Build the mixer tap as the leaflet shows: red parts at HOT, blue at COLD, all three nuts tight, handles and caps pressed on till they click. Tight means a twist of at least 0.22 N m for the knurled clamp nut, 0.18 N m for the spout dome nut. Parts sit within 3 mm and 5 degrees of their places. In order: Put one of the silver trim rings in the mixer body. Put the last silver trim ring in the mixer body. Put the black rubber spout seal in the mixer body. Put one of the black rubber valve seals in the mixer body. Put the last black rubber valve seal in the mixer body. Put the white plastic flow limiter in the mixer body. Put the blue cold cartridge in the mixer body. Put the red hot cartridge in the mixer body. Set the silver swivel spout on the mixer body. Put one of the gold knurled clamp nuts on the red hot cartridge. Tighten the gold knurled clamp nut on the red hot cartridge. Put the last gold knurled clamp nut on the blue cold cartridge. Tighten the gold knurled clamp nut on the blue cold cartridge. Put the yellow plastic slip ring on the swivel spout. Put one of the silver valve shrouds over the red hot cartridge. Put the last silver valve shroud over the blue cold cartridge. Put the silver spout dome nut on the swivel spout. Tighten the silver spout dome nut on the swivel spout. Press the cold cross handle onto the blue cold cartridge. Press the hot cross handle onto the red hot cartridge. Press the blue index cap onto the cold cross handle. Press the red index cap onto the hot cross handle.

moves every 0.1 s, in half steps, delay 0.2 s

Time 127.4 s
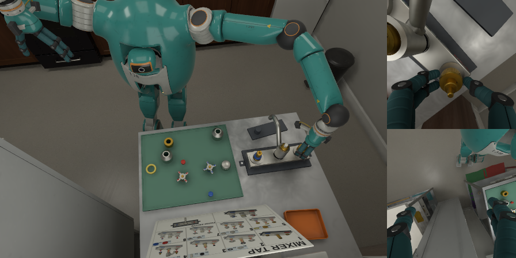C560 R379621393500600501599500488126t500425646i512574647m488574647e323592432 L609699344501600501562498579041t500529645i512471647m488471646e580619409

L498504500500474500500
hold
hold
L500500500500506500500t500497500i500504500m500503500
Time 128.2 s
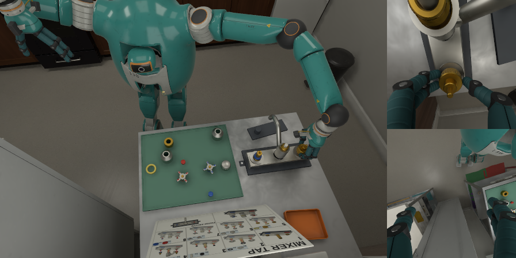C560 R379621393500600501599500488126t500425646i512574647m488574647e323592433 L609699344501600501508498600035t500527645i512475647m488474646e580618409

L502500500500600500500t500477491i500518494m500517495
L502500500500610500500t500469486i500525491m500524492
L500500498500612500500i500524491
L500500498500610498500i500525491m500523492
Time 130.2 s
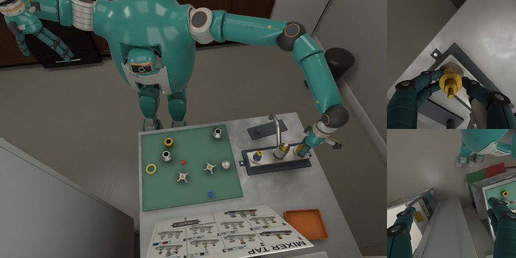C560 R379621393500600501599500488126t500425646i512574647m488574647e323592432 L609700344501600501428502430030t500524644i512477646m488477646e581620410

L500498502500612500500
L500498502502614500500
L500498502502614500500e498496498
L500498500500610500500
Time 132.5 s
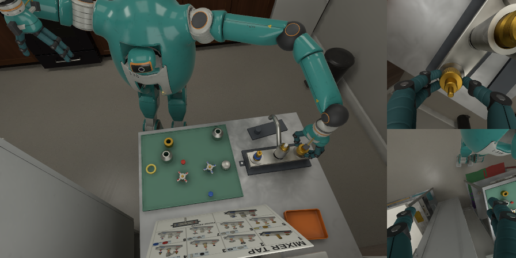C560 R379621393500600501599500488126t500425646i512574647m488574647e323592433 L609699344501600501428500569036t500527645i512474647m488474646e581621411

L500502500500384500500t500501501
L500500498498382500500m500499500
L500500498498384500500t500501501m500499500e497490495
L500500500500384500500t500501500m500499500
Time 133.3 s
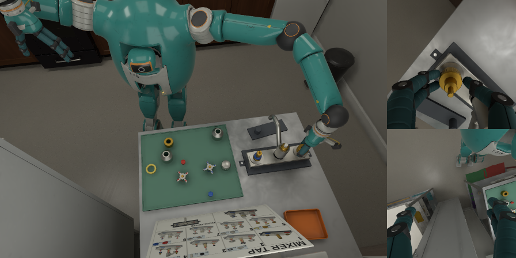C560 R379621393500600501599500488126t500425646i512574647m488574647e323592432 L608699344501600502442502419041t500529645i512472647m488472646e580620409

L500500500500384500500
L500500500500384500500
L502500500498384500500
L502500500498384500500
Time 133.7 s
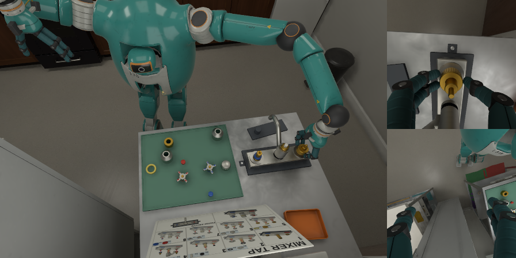C560 R379621393500600501599500488126t500425646i512574647m488574647e323592432 L609699344501600502524501403041t500530645i512472647m488472646e580620409

L502500500500384500500
L500500502500384502500
L500500502500382500500e496490497
L500500502500382500500
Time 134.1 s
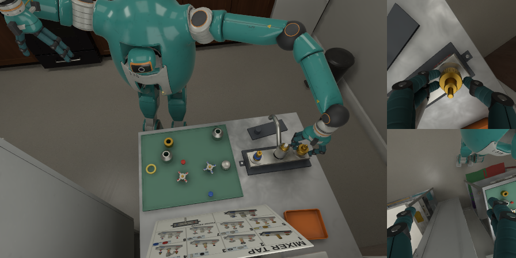C560 R379621393500600501599500488126t500425646i512574647m488574647e323592433 L609699344501600501589499455041t500530645i512472647m488472646e580620409

L498500500500384500500
L500500502500384500500
L500500502498384500500
L500500502498382500500
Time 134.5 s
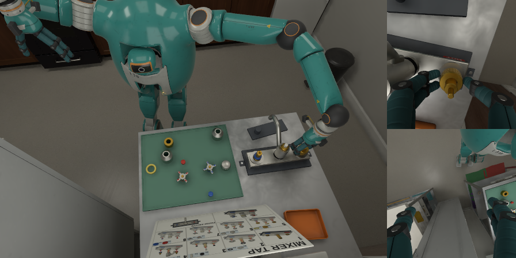C560 R379621393500600501599500488126t500425646i512574647m488574647e323592432 L609699344501600502592498539041t500530645i512472647m488472646e580618409

L500500500500382500500
L500500500500392500500
L500500500500432500500
L500500500500476500500
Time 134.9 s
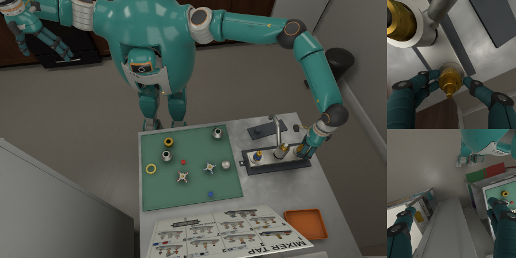C560 R379621393500600501599500488126t500425646i512574647m488574647e323592432 L609699344501600501530498595041t500530645i512472647m488472646e580618409

hold
hold
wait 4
L500502500
hold
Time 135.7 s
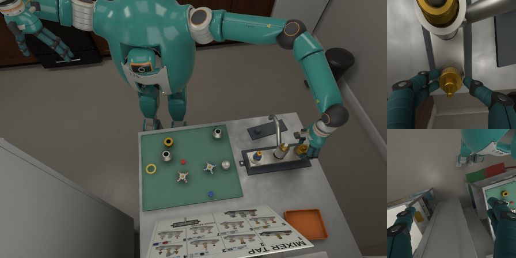C560 R379621393500600501599500488126t500425646i512574647m488574647e323592432 L609699344501600502500498600041t500530645i512472647m488472646e580618409

hold
hold
L500500500500506500500t500492500i500505500m500508500
L500500500500514500500t500489500m500510500
L500500500500530500500t500493500i500505500m500506500
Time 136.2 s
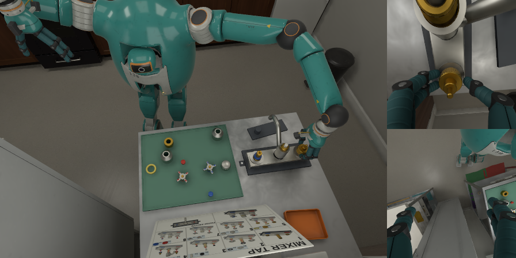C560 R379621393500600501599500488126t500425646i512574647m488574647e323592432 L609700344501600502500498600041t500530645i512472647m488472646e580618409

L500500500500550500500t500499500i500501500m500501500
L500500500500578500500t500488496i500510497m500510497
L500500500500600500500t500476490i500519493m500519493
L500500500500610500500t500468484i500525490m500526490e500498498
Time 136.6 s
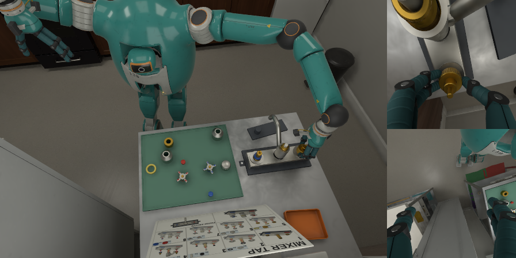C560 R379621393500600501599500488126t500425646i512574647m488574647e323592432 L609699344502600502523498597034t500525646i512474647m488475647e580618409

L500500500502614500500i500524491
L500500498502614500500t500469485i500524491m500526490
L500498498500614500500
L498498500500614500500
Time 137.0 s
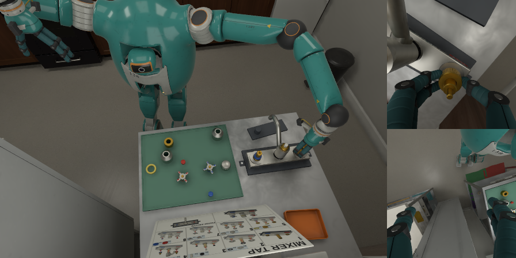C560 R379621393500600501599500488126t500425646i512574647m488574647e323592432 L609700344501600501585498553030t500523645i512476646m488476646e580618409

L498498500500614500500
L498498500502612500500
L498498500502612498500
L498498500500612498500
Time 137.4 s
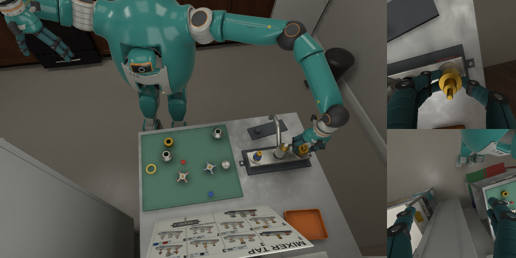C560 R379621393500600501599500488126t500425646i512574647m488574647e323592432 L609700344501600501596500472030t500523645i512476646m488476646e580620409

L498498500500612500500e498496498
L498498502500612500500
L498498502500614500500
L498498502500614500500
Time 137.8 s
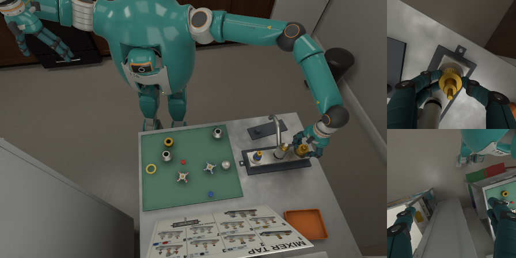C560 R379621393500600501599500488126t500425646i512574647m488574647e323592432 L609700344501600501545501411030t500523645i512476646m488476646e580620409

L498498502500612498500
L500498502500612498500
L500498502500612500500
L500498502500612500500
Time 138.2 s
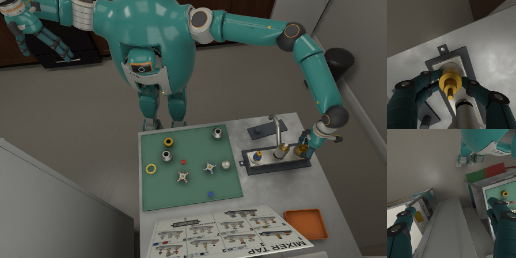C560 R379621393500600501599500488126t500425646i512574647m488574647e323592433 L609700344501600501463502407030t500523645i512476646m488476646e580620409

L500498502500614500500
L500498502500614500500
L500498502500614500500e500496500
L502498502500612500500
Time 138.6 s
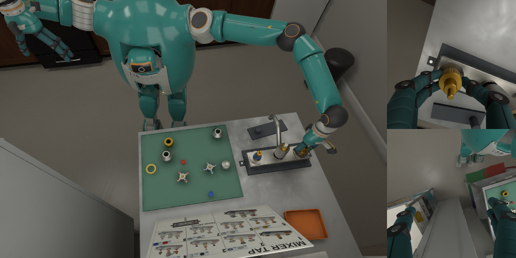C560 R379621393500600501599500488126t500425646i512574647m488574647e323592433 L608700344501600501406501465030t500523645i512476646m488476646e581621410

L502498500500612500500
L502498500500612500500
L502498500500606500500
L500498500500568500500
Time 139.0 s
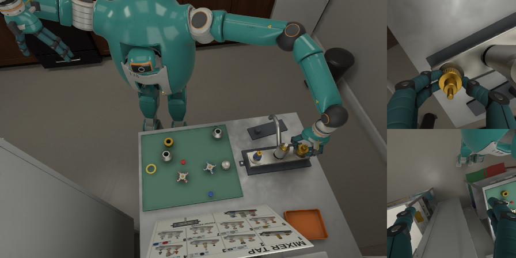C560 R379621393500600501599500488126t500425646i512574647m488574647e323592433 L608700344501600501411500546030t500523645i512476646m488476646e581621410

hold
hold
L500498498500500500500
hold
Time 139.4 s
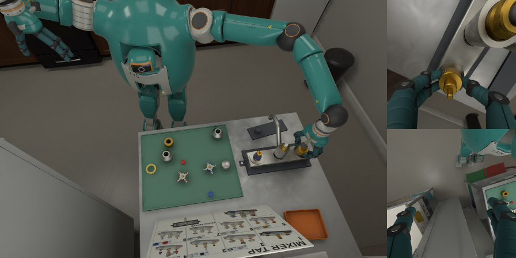C560 R379621393500600501599500488126t500425646i512574647m488574647e323592433 L609700345501600501444499583030t500523645i512476646m488476646e581622411

Lt500476490i500518494m500520493
Lt500492497i500506498m500507498
L500498500500498500500t500501500i500499500m500499500
L500498500500490500500t500502500i500498500m500498500
L500498500500478500500t500502500i500497500m500497500
L500500500500446500500t500502500i500497500m500497500
L498500500500412500500
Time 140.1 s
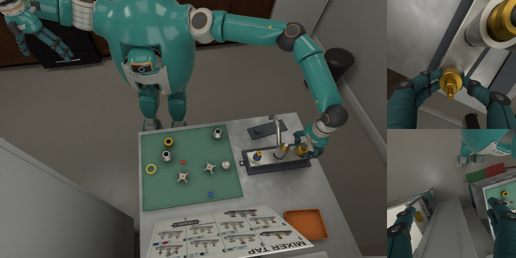C560 R379621393500600501599500488126t500425646i512574647m488574647e323592433 L609700344501600501442499581034t500526645i512475646m488474647e581622411

L498502498500396500500t500501500
L500502498500394500500t500501500m500499500e497494495
L500500500500392500500t500502500
L500498500498392500500i500499500
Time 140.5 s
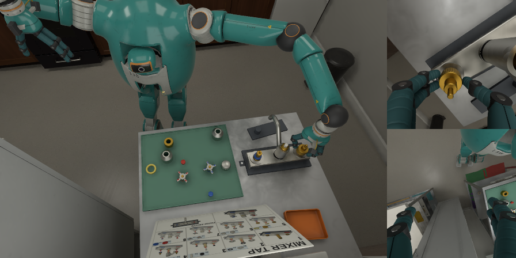C560 R379621393500600501599500488126t500425646i512574647m488574647e323592433 L608700344501600501408500538039t500528645i512472646m488472647e581622410

L500498500498392500500
L500500500500392500500
L500502498500392500500
L502500498500392500500
